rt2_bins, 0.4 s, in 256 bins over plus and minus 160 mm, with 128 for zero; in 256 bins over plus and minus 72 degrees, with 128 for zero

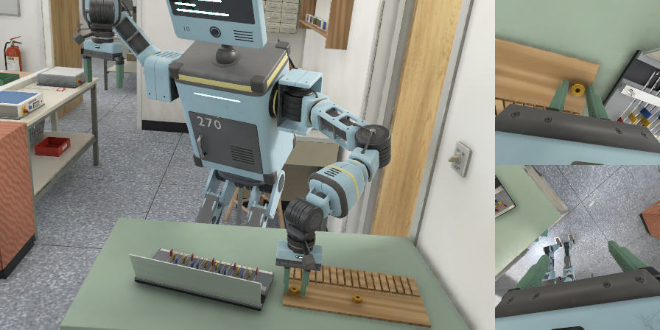R 365 -293 1171, 0 0 -100, 0 -100 0, 110. L 512 441 769, 1 1 -100, 32 -95 0, 34. Base. Camera 1507 713 1477, -86 -37 -35, -42 90 8

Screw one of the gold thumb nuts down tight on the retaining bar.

0 128 128 128 128 128 128 0 128 128 129 128 128 128 255 128 128 128
